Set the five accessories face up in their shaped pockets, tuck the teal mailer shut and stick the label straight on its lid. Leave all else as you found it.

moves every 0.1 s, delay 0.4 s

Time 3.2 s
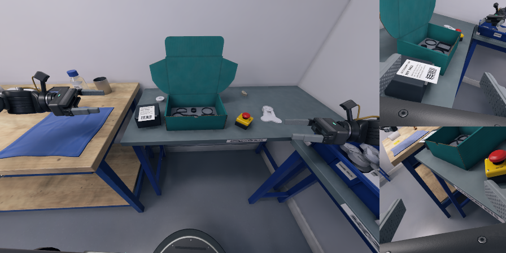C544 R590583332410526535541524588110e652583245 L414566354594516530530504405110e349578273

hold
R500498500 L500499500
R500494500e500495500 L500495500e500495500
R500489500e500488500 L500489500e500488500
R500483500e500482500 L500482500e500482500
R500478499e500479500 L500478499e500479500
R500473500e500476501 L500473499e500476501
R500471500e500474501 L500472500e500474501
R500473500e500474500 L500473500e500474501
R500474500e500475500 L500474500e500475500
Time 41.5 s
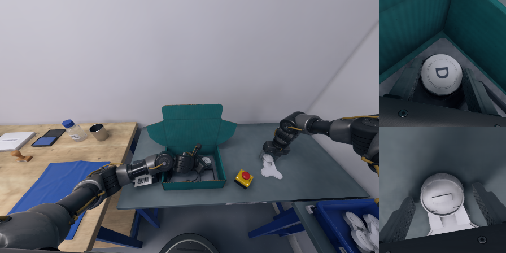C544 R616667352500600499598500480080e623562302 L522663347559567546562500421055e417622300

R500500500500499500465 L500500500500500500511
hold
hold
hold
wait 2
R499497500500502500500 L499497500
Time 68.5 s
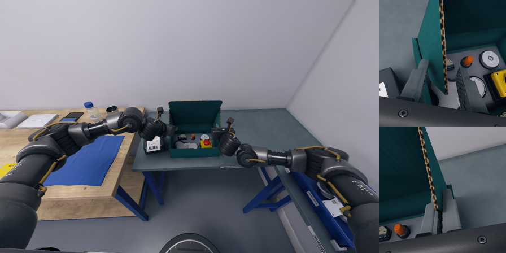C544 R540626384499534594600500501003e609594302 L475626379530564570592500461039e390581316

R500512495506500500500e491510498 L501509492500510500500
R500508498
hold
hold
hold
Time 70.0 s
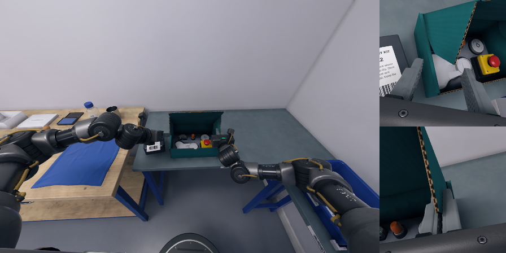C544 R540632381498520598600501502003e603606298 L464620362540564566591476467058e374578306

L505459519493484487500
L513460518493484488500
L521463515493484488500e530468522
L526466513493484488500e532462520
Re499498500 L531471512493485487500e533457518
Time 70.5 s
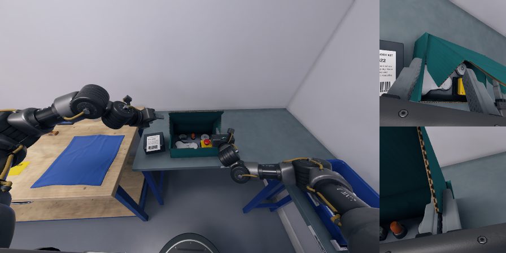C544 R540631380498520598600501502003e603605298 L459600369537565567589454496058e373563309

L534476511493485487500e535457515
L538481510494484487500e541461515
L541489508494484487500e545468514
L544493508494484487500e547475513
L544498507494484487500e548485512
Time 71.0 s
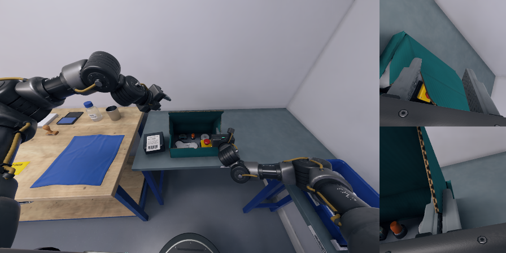C544 R540632380498520598600501502003e603606298 L470583376533566568574437525058e387546318

L544503505494484487500e549492511
L544505503495485487500e548489507
L544505502495485486500e549493506
L544505501495484486500e549500505
L544506499495484486500e550501503
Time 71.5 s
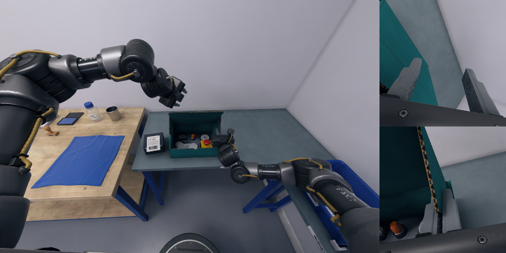C544 R540632381498520598600500502003e603605298 L491579380529566569548427549058e409532325

L543507497496485487500e549494498
L539508494496487488500e545497497
L532510490496489490500e537502497
L519514484497493494500e524497496
L507519479e513497497
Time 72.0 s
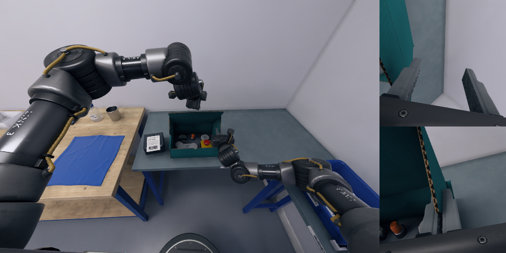C544 R540632380498520598600500502003e603606298 L513582380525566571515425565058e433530327

L501523478498500500500e505500499
L500526480497500500500e506500499
L500531485496500500500e505503500
L500534490496501500500
L500535497496501500500
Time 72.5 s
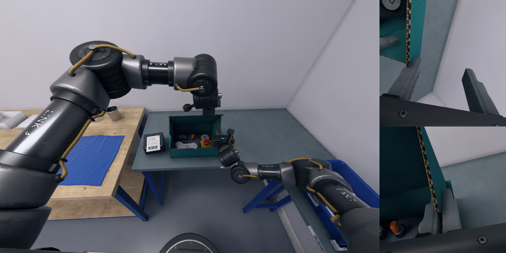C544 R540632380497520598600500502003e603605298 L524589373523566571498427569057e448528326

R500496502 L500532503496501500500
L499523504
hold
hold
hold
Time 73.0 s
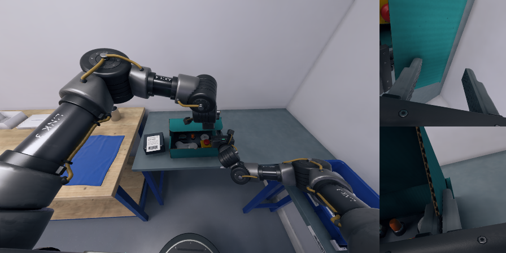C544 R540633380497521598600500503003e603606298 L524603369524569568497430572057e450532326

hold
R500498501501501500515
hold
L500502499
hold
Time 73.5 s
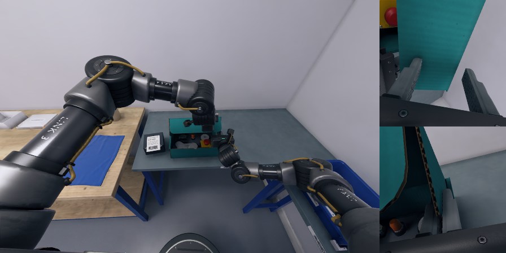C544 R540632380497522598600500503003e604605298 L524606370524571567497432573057e450536327

hold
hold
R501502493499496500509
R502502479496490500500
R503501470494485499507
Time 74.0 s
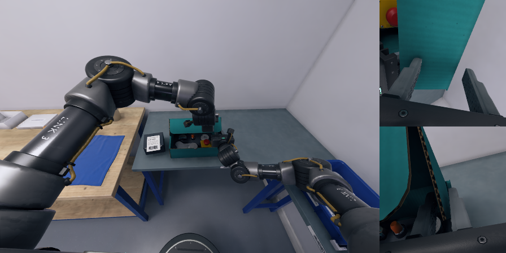C544 R540632381498521598600500502018e603605298 L524607370524571566497432573058e450536327

R503500468493482499500
R509501476492485498516
R523503487490491498500e540461488
R532505499488496497518
R534506508486499496500
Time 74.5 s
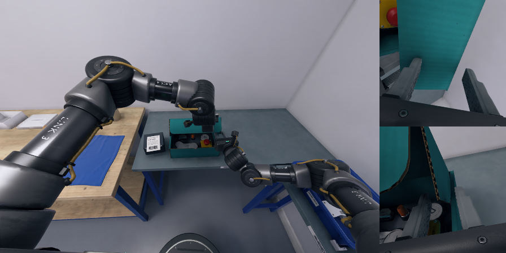C544 R541632372484526595599500516034e612602295 L524607370524571566498432574058e450536327

R527510518485501496517
R518511530484501495500
R509514534485501495510
R505514532487501496500
R501515522491501497500
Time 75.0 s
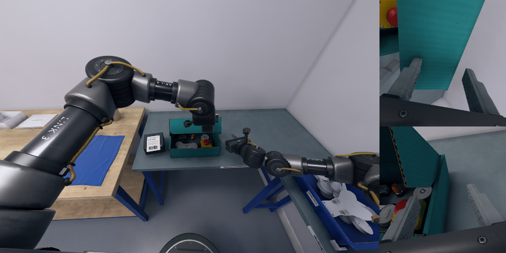C544 R552634369476543587596500527073e629585289 L524607370524571566498432573058e450536327

R498512514
R496513506498500499500
R497515502
R499512500
R500511499
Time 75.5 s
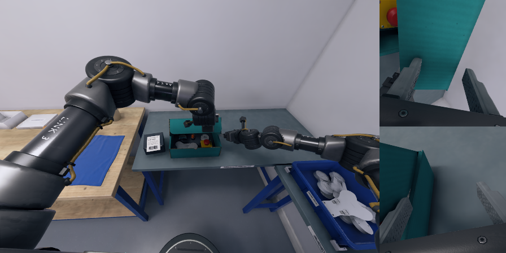C544 R556640383480561577597500525090e624576298 L524607369524571566498432574058e450536327

hold
hold
hold
L499510505498499500500
L499519506497498500500
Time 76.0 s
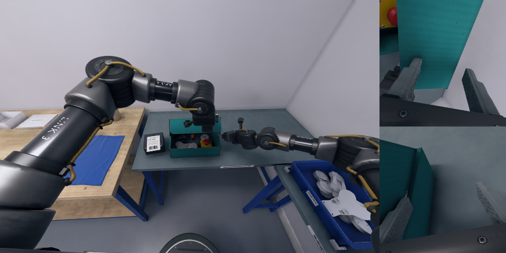C544 R555643385480560577597501524089e622579300 L524607370524571566498432573058e450536328

L499524505
L499525503
L499524502501500500500
L499524500503500501500
L499523499505500501500e506513500
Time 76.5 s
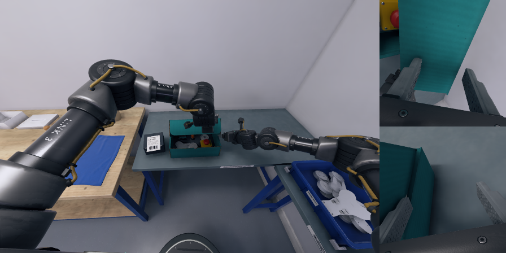C544 R555643385479560577597502524089e622579300 L524611371523573565496434575058e450538328

L499523498505500501500
L499523499505500500500
L499524499504500501500
L499524500504501501500
L499523499505500501500
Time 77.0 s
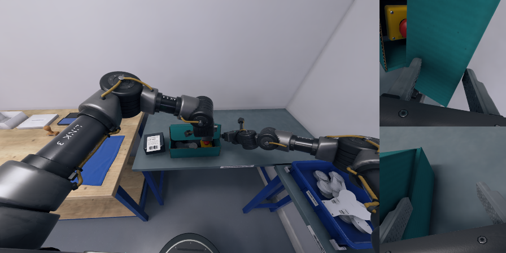C544 R555643385479560577597502524089e622579300 L524621369523570568496431572058e452546329

L499523498505500500500
L499521498505500500500
L499515500
hold
L499503503
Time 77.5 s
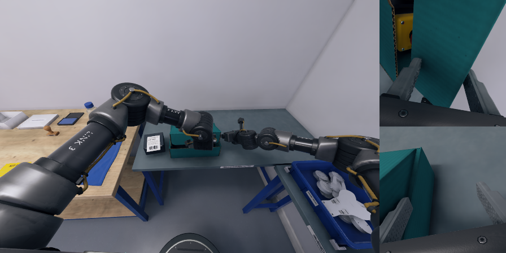C544 R555643385479560577597502524089e622579300 L524631367522565573497426567058e455553329

hold
hold
L500500493e505498499
L500500484
L501507482
L500516487
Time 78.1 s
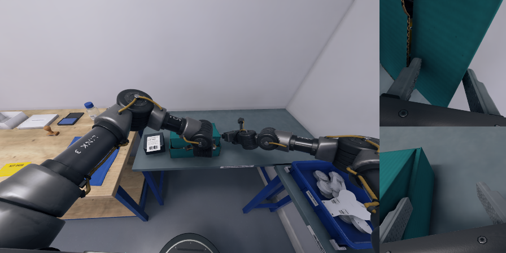C544 R555643385479560577597502524089e622579300 L524636366522562575497423564059e456558328

L500524493
L500527497
L500526500
R500509499499500497500 L499523502e502511498
L499519502e503507498
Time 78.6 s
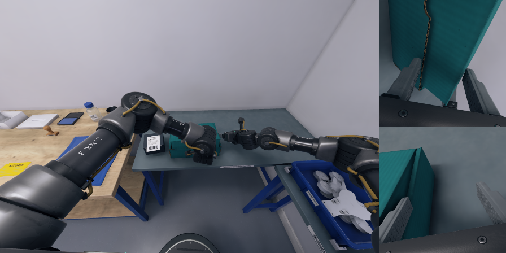C544 R555643385479560577597502524089e622579300 L524639359522562575497423564058e458560327

L499515501
L500509501
L500504501
hold
hold
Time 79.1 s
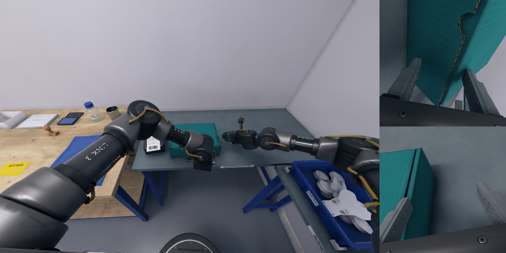C544 R555643385479560577597502524090e622579300 L524649359522562575497423564058e460567326

R506495490498499496500 L486493500
R512481479498498496500 L472486498500500500497
R519469468499498497500e529473481 L457484496500500500500e464486510
R522464460499497498500 L451488492500500500497e461487508
R526465455 L446493491e456489508
R527467454498498499500 L446496492e454491505
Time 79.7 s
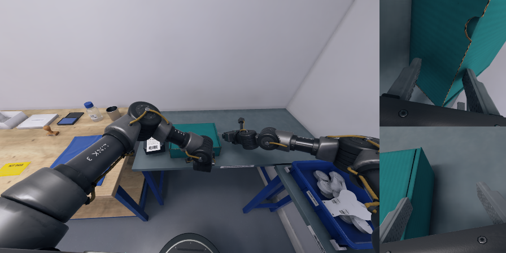C544 R555643383480561577597502524090e623578299 L523650358522562575497423564058e459567326

R526470455498498500500 L445499494e451490503
R524472458498497500500 L445499494500500500497e449487500
R516482471 L444500493500499500500e441493496
R507491486 L447499492500498500500e435501491
L460499495501497500500e451506491
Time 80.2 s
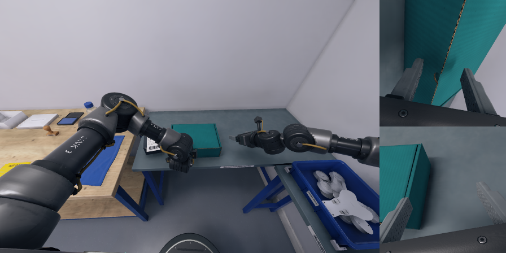C544 R567627364479563575596500528090e638565286 L499644355522562575497423564053e438562330

L475500498502496500500e475511493
L486500499502496500500e486517495
L489499498502496501497e485526494
L487498498502496501497e481536489
L486499498502496500497e480546483
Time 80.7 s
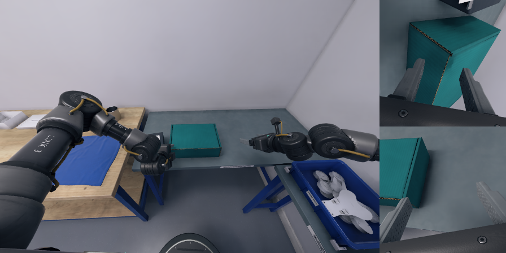C544 R573619353477564573595500530090e646560275 L474644352520562576495423564050e411560328

L489500498502496499500e476565474
L486499499502496500500e472579460
L480498499503494500500e470583446
L474497499504493501500e471566447
L473496498505492501500e475539458
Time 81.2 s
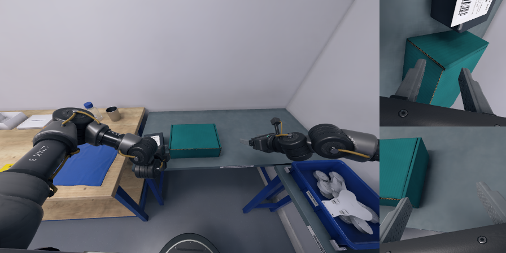C544 R573620352477564573595500530090e646560274 L466643351515560579492421561047e402574323

L475494498505493501500e478515474
L476494497504493500497e479505480
L472485497506490500500e477509473
L465476496508487500500
L471479496506489500500
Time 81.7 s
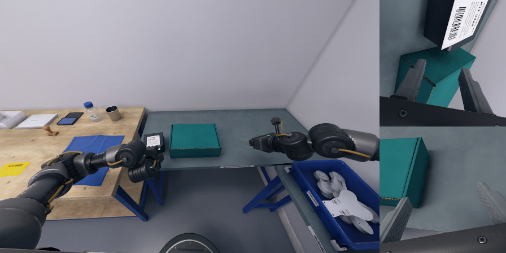C544 R573619352477564573595500530090e646560274 L457642350507556582487419557047e389605302

L486489497503495500500
hold
hold
R501501501
hold
